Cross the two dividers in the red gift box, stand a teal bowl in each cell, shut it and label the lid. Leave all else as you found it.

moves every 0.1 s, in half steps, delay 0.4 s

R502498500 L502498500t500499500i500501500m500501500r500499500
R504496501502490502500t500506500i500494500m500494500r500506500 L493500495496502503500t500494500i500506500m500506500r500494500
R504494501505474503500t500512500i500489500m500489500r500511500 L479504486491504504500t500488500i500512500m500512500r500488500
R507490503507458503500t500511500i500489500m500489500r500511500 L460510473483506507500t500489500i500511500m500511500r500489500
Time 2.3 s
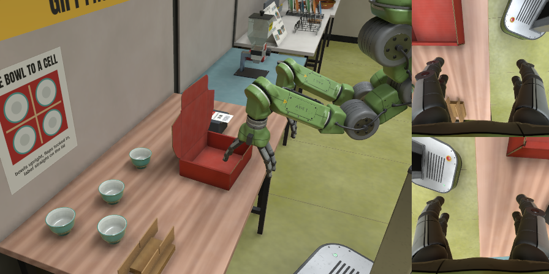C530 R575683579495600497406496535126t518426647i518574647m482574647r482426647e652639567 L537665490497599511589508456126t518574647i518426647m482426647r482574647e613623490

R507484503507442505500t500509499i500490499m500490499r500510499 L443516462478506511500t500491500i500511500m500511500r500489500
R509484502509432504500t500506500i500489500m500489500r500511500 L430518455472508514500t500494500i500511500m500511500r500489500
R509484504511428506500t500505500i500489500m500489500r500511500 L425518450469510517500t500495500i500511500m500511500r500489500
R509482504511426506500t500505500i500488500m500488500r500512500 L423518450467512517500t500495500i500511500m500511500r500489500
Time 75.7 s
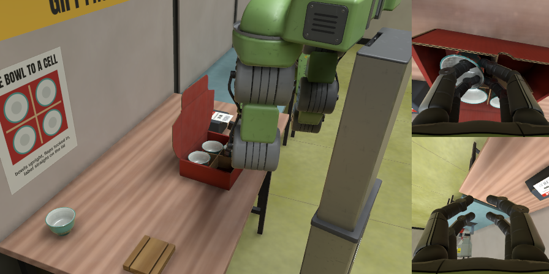C530 R588653613487588545403500474023t519481646i518519646m482519646r482481647e585639521 L529693545481598510470503405000t519505645i518491646m482493646r482507645e533626463

Lr500500499
Lt500501499i500499500m500498500r500501499
Lt500501499i500499499m500498499r500502499
Lt500503500i500496500m500496500r500504500
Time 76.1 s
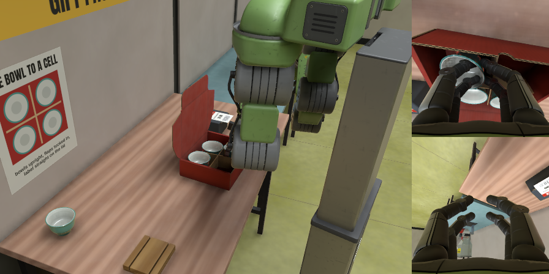C530 R589653613487588545403500474023t519481646i518519646m482519646r482481647e585639521 L529693546481598509470503405000t519506645i518491646m482493646r482508646e533627463

Lt500503500i500496500m500496500r500504500
Lt499503500m500496500r500505500
Li500499500m500499500r500504501
L501496497t499500500i500501500
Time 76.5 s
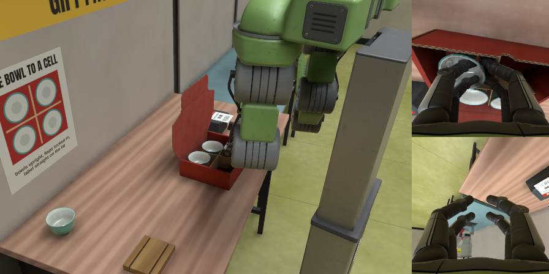C530 R589653613488588545403500474023t519481646i518519646m482519646r482481647e585639521 L529694546481598509470503405004t520508645i518489646m482491646r482509645e533627463

L501480497t500499500i500501500r500503501
L501460497
L502446499r500499500
L497444495r500498500
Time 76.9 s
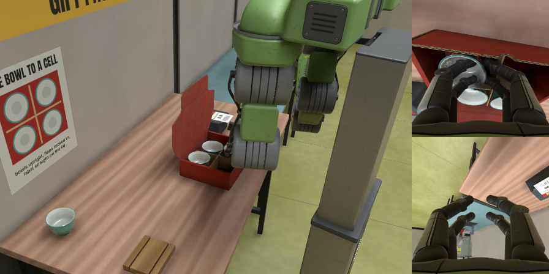C530 R588653613488588545403500474023t519481646i518519646m482519646r482481647e585639521 L529694546481598509470503405011t519512645i518485646m482487646r482512645e533627463

L479448475t500501500m500499500r500499500
L454456453t500503501i500499500m500499501r500501501
L436468433498498501500
L426478423t500502501m500499501
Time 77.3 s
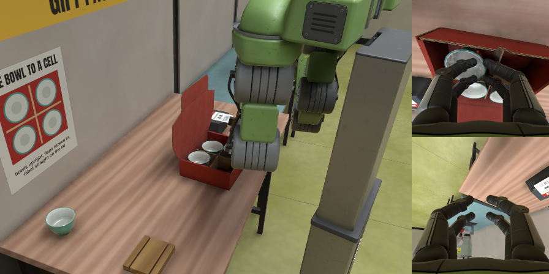C530 R588653613488588545403500474023t519481646i518519646m482519646r482481647e585639521 L529687545481598509470503405009t519511645i518486646m482487646r482514646e533625463

L423484418r500501500
L421484419498498501500t500501500
Re500498500 L422484420e488510440
L422484420497498502500e493510444
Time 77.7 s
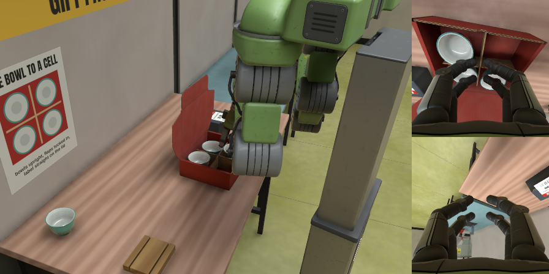C530 R588653613487588545403499474023t519481646i518519646m482519646r482481647e585639521 L521678538481598509470503405012t519513646i518486646m482486646r482514646e530624455

L421486419
L419486420498498501500
Re501510502 L416490422498498501500
L413494425497498502500
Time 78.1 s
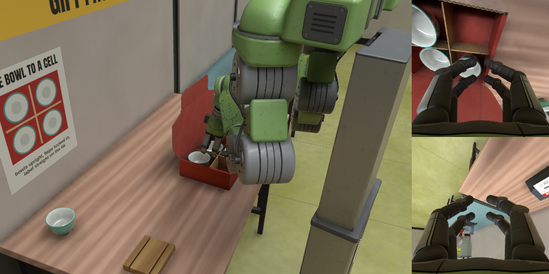C530 R588653613487588545403500474023t519481646i518519646m482519646r482481647e585639521 L504674521481598509471503404013t519514646i518485646m482485647r482515646e527626440

L408500433497496502500
L405506439
L401516453
L398528467
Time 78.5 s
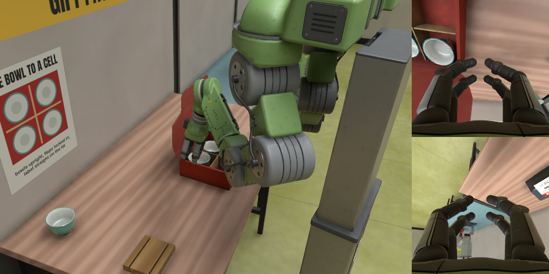C530 R588653613487588545403500474023t519481646i518519646m482519646r482481647e585639521 L488672505481598508472502404013t519515646i518485646m482485647r482515646e527626430

L396538484497498502500
L398544494
L397538490499498503500
L396528477
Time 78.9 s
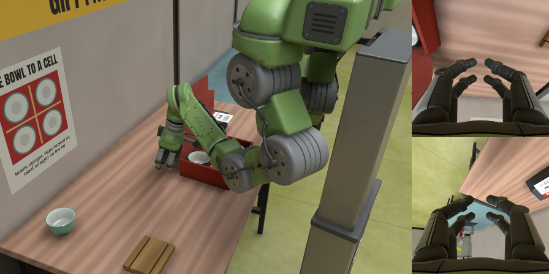C530 R589653613487588545403500474023t519481646i518519646m482519646r482481647e585639521 L468673493481598506473501404013t519515646i518485646m482485647r482515646e525628429

L396518460499498503500
L400508451
L403500443499498503500
L404496438499498503500
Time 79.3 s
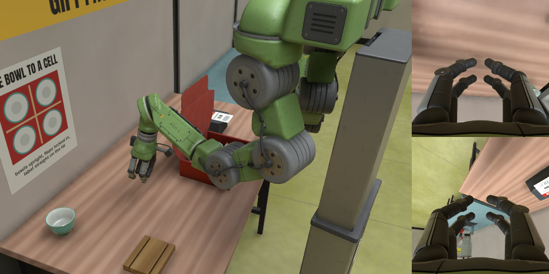C530 R588653613487588545403500474023t519481646i518519646m482519646r482481647e585639521 L447681491481598504474499403013t519515646i518485646m482485647r482515646e516630437

L408492433
L410488432499498503500
L415486433
L423486438499498503500
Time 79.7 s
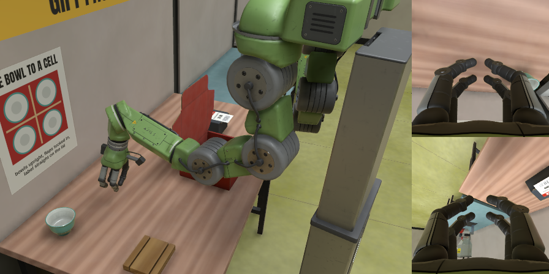C530 R588653613487588545403500474023t519481646i518519646m482519646r482481647e585639521 L426683482480598504475499403013t519515646i518485646m482485647r482515646e504629440

L441490449
L458492464498498501500
L480494481
hold
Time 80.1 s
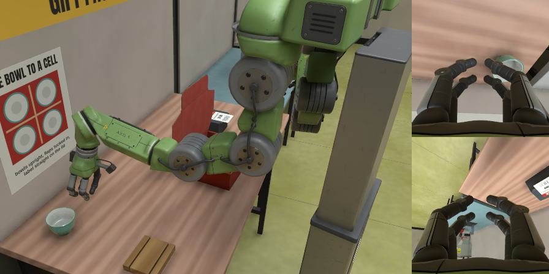C530 R588653613487588545403500474023t519481646i518519646m482519646r482481647e585639521 L407681468480598503476498403013t519515646i518485646m482485647r482515646e492626439

hold
hold
hold
hold
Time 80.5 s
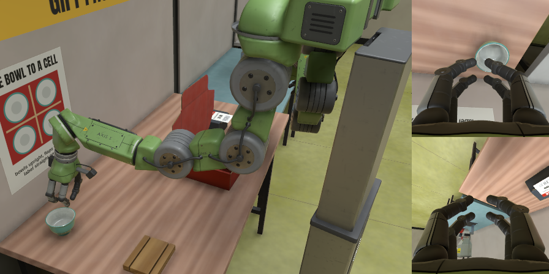C530 R588653613488588545403500474023t519481646i518519646m482519646r482481647e585639521 L398680460480598502477498403013t519515646i518485646m482485647r482515646e485623437

L499520503t500504500i500496500m500496500r500504500
L498540504
L499554503m500496500
L499554503
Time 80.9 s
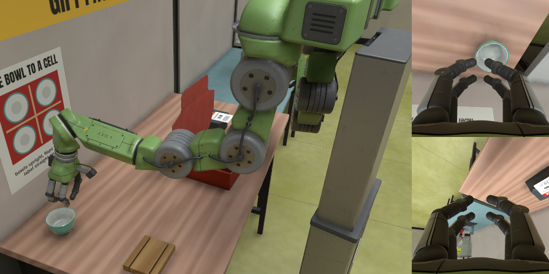C530 R588653613488588545403500474023t519481646i518519646m482519646r482481647e585639521 L398680460479598502478497403013t519515646i518485646m482485647r482515646e485623437

L503550501
L502538499
L502520499501500502500
hold
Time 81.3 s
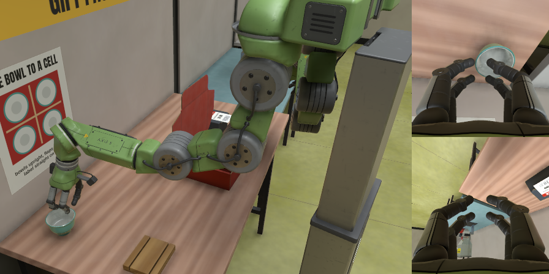C530 R588653613488588545403500474023t519481646i518519646m482519646r482481647e585639521 L397688461480598502478497403021t519518646i518482646m482482647r482518646e484625438

hold
hold
Lt500498500i500502500m500503499r500498500
Lt500496500i500504500m500506499r500495500
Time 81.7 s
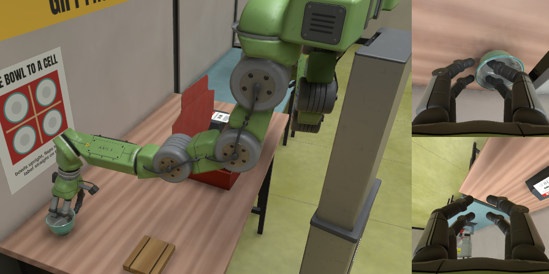C530 R588653613488588545403500474023t519481646i518519646m482519646r482481647e585639521 L397695461479598502477498403021t519519646i518481646m482481647r482519646e484627438

Li500504500m500505500
Lt500496500i500504500m500504500r500495500
Lt500496500i500505500m500504500r500495500
Lt500496500m500505500r500495500
Lt500496500i500505500r500495500
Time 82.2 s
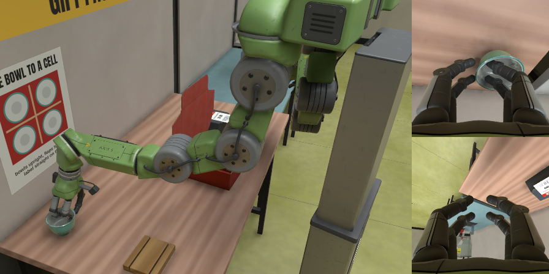C530 R588653613488588545403500474023t519481646i518519646m482519646r482481647e585639521 L397695462479598502478498403016t519516646i518484646m482484646r482516646e484627438

Lt500496500i500505500m500504500r500495500
Lt500496500i500505500m500505500r500498500
Lt500495498i500508496m500509496r500491496
Lt500483490i500525485m500526485r500474484
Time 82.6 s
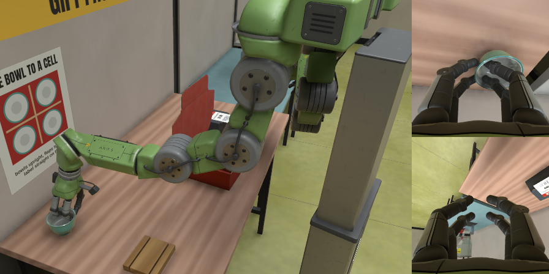C530 R588653613488588545403500474023t519481646i518519646m482519646r482481647e585639521 L397695461479598502478498403006t519511646i518489646m482489646r482510647e484627438

Lt500473482i500538472m500538472r500460471
Lt500471480i500540469m500541468r500458467
Li500539471r500460469
L502500499
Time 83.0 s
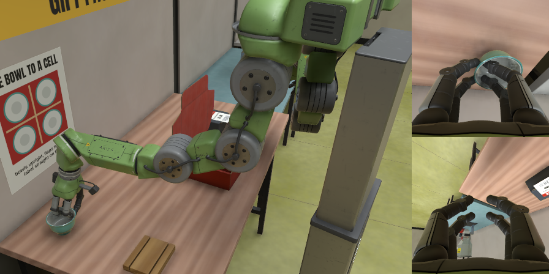C530 R588653613488588545403500474023t519481646i518519646m482519646r482481647e585639521 L397695461479598502478498403001t519509646i518492646m482491647r482508647e484627438

L502488499i500538471
L502472499m500541468
L508452502
L519440510
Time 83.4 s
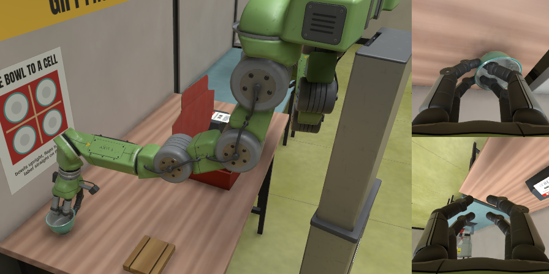C530 R588653613488588545403500474023t519481646i518519646m482519646r482481647e585639521 L397695461479598502478497403000t517507645i518494645m482492646r482506645e484627438

L545448527500504500500
L572462544500506500500
L588474553500508500500e560518504
L593478557500508500500e560516504
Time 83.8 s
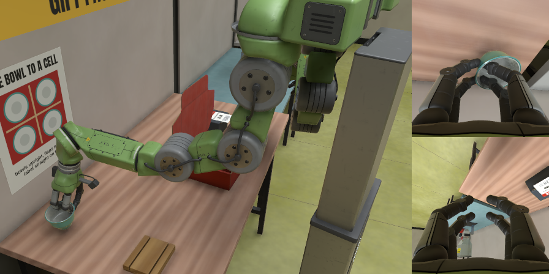C530 R588653613488588545403500474023t519481646i518519646m482519646r482481647e585639521 L398688462479598502478498403000t517507645i518494645m482493645r482506645e485626438

L594482559499508498500e558510504
Re498502501 L594484559501506497500e554504501
L595484556501506497500e550504499
L594484554500508500500
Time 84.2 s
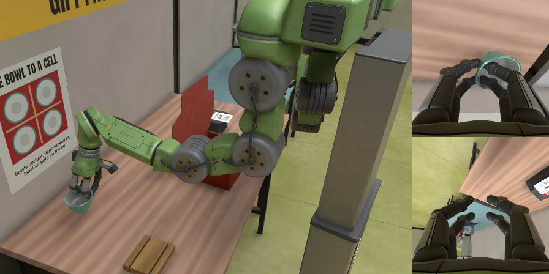C530 R588653613488588545403500474023t519481646i518519646m482519646r482481647e585639521 L413681471478598503473497404000t517507645i518494645m482493645r482506645e495628438

L595482553500508500500
L600482549501508497500
L602482541501508497500
L606484531501508497500
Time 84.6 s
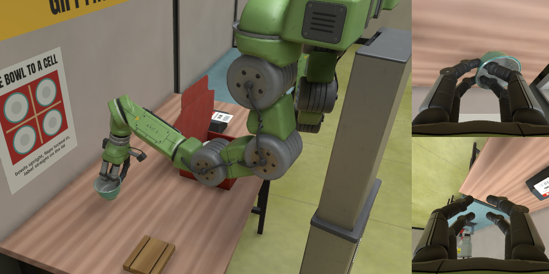C530 R588653613488588545403500474023t519481646i518519646m482519646r482481647e585640521 L432677484479598504469497405000t517507645i518494645m482493645r482506645e507629438

L608484519500508500500
L607486510500508500500
L604488521501508497500
L601490539501508497500t502472481i499538472m499540469r499461470
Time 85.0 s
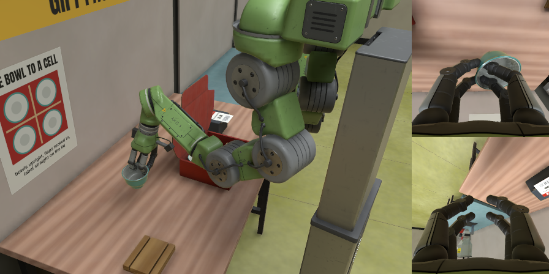C530 R588653613488588545403500474023t519481646i518519646m482519646r482481647e585639521 L453674493479598505463497407000t517507645i518494645m482493645r482506645e517629436

L597490552499508498500
L593492557499506498500
L592492563501506497500
L593490564502508499500
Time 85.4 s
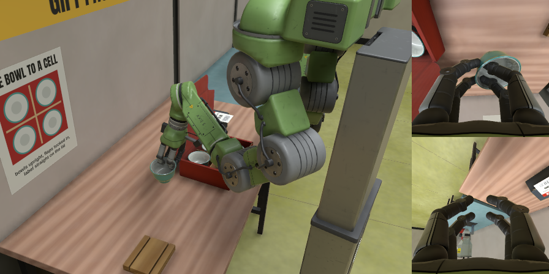C530 R589653613488588545403500474023t519481646i518519646m482519646r482481647e585639521 L475671498479598507458498409000t517507645i518494645m482493645r482506645e526628429

L591490565502508499500i499538472m499540469r499461470
L590490564502508499500i499538472m499540469r499461470
L590490564499508498500i499538472m499540469r499461470
Re500498500 L587494563499506498500i499538472m499540469r499461470e513494559
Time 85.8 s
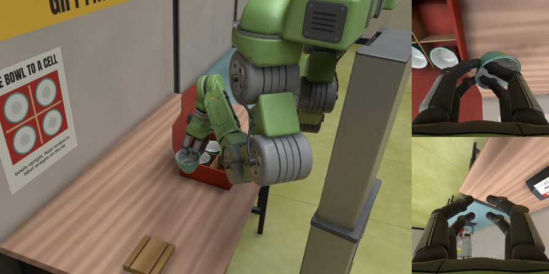C530 R588653613488588545403500474023t519481646i518519646m482519646r482481647e585639521 L494670510480598507454497411000t518507645i518494645m482493645r482506645e526625432

L572512553502506499500i499538472m499540469r499461470
L554532538i499538472m499540469r499461470
L530540520i499538472m499540469r499461470
L510538506i498538472m499540469r499461471
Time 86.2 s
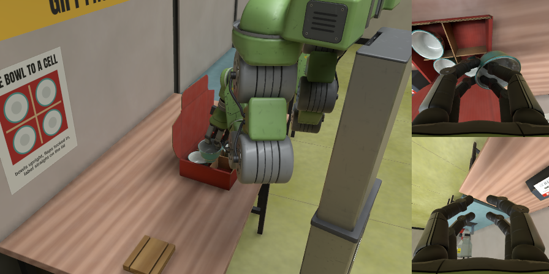C530 R588653613488588545403500474023t519481646i518519646m482519646r482481647e585639521 L513668524480598508449496414000t518507645i518494645m482493645r482506645e528623442

L501524497i498538472m499540469r498461471
Li498538472m498540469r498461471
Li498538472m498540469r498461471
Li498538472m498540469r498461471
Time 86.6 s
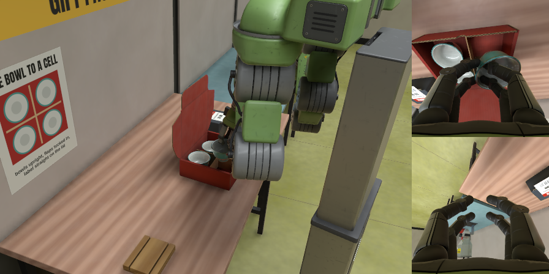C530 R588653613488588545403500474023t519481646i518519646m482519646r482481647e585639521 L522674532480598508447497415000t518507645i518494645m482493645r482506645e530624450

L501502497i498538472m498540469r498461471
L501518497i498538472m498540469r498461471
L501536497i498538472m498540469r498461471
L501548497i498538472m498540469r498461471
L501554497i498538472m498540469r498461471
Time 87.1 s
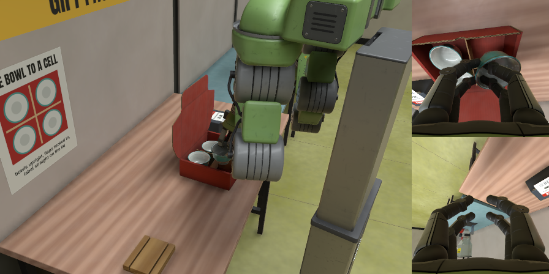C530 R588653613488588545403500474023t519481646i518519646m482519646r482481647e585639521 L522676532481598509447497415000t518507645i518494645m482493645r482506645e530625450

L502552496i498538472m498540469r498461471
L501544497i498538472m498540469r498461471
L501532497i498538472m498540468r498461470
L501522497i498538472m498540468r498461470
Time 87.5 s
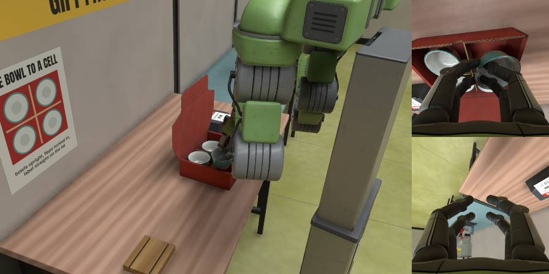C530 R588653613488588545403500474023t519481646i518519646m482519646r482481647e585639521 L522683532481598509447497415000t518507645i518494645m482493645r482506645e530627449

L501512497t502471480i498538472m498540469r498461470
Li498538473m498540469r498461471
Li498538473m498540469r498461471
Li498538473m498540469r498461471
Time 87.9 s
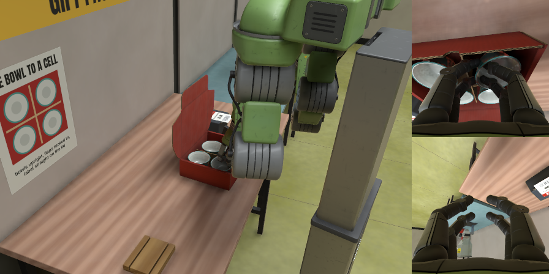C530 R588653613488588545403500474023t519481646i518519646m482519646r482481647e585639521 L522693532481598509447497415000t518507645i518494645m482493645r482506645e530630449

R496498498t500497500i500503500m500503500r500497500 Lt502478487i498530481m498533479r498469480
R477492497501492497500 Lt501492496i499511495m499512495r499488495
R454484496501484495500 Lt500501500i500499500m500500501r500501500
R425476497499474491500 Lt500501500m500499500r500501500
R403470496498466489500 L500498496t500501499i500499499m500499499r500501499
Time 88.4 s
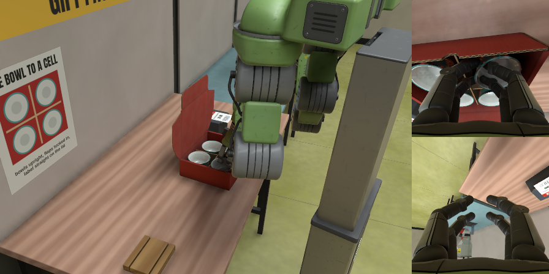C530 R589653613487588545403500474023t519481646i518519646m482519646r482481647e585639521 L523694532480598509447497415000t518507645i518494645m482492645r482506645e530631449

R394466496500462488500 L501480497t500501499i500499499m500498499r500501499
R391466496501460490500 L501460497t500503500i500497500m500497500r500503500
R390464497501460490500 L500442500m500497500
R390464497501460490500 L495438496499502498500m500499500
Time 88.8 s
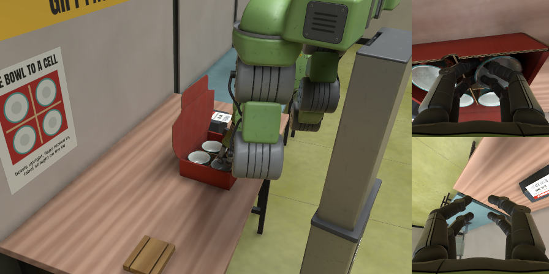C530 R580650613486589544407503464028t519478646i518522646m482522647r482478647e584638522 L523694532480598509447497415002t518510646i518492646m482491647r482508646e530631449

R391464496501460490500 L468442477497512495500i500498500m500499500r500502500
R390464494501460490500 L438452457496520493500m500499500r500502500
R389462495503460489500 L417462444496526489500t500501501i500498501m500498501r500503501
R389464495504460491500 L407470438495530487500t500502501i500498501
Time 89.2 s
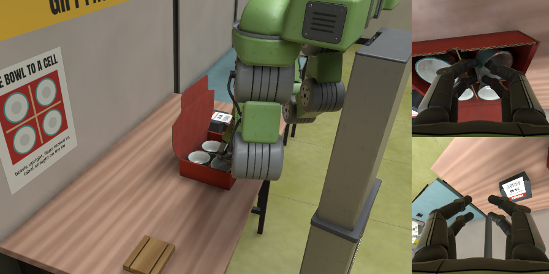C530 R557644613482590539421511440029t519478646i518522646m482522647r482478647e579634527 L522687532481598509447498415007t518512645i518489645m482488646r482511646e530629449

R390464494504462491500 L403474436493532488500i500498501
R390464494504460491500 L403474436494532490500m500499500r500501500
R394462492504460491500 L406474437497534490500
R393462486504458491500 L405474435501534490500
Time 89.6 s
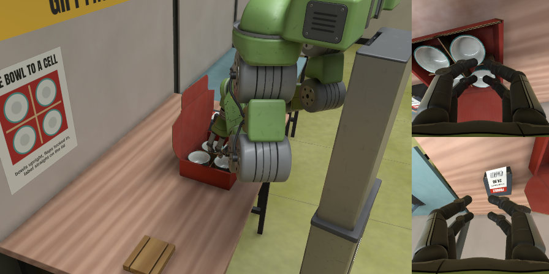C530 R533637612479592534443517420029t519478646i518522646m482522647r482478647e570627535 L512677525487599509437499422010t518513646i518487645m482487646r482513646e527626443

R396460477504458491500 L405474435505534493500
R398458467506456490500 L405474435508534493500e474498499
R403456456507456492500 L403472436508534493500e463498508
R406454448507456492500 L402468441509534492500
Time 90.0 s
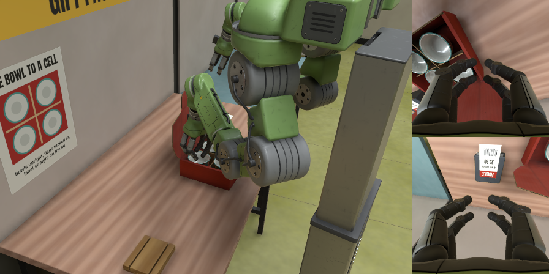C530 R510630611477593530469523408029t519478646i518522646m482522647r482478647e559618542 L492671512498600508420504440013t518515646i518486646m482485647r482514647e523625437

R412454440507456492500 L401462448510536494500
R420452433507456492500 L402458455514538496500
R427452425507458492500 L403448464519540501500
R432452419507458492500 L405442472521540504500
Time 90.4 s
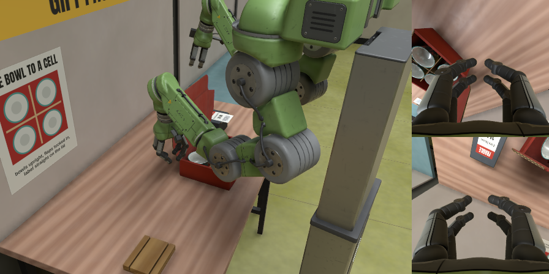C530 R488621605476594526501527404029t519478646i518522646m482522647r482478647e547608544 L472666499507599513408512461013t518515646i518485646m482485647r482515646e518624436

R438452413506458494500 L406434485521538504500
R444452410506460494500 L409430495523538503500
R447452408508460493500 L413424506523538508500
R448454410508460493500 L419420516524536514500
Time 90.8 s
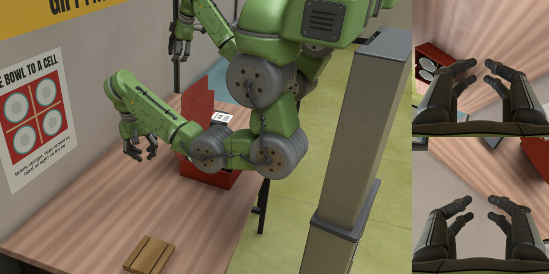C530 R470612592475594522533530410029t519478646i518522646m482522647r482478647e537598541 L451657490516597520402518489013t518515646i518485646m482485647r482515646e505619439

R449454412506462494500 L425418527524534518500
R453456419506464494500 L431416533524532518500
R465466435504472495500e478452474 L435418535524530518500
R477476456502480496500 L441424534523528517500
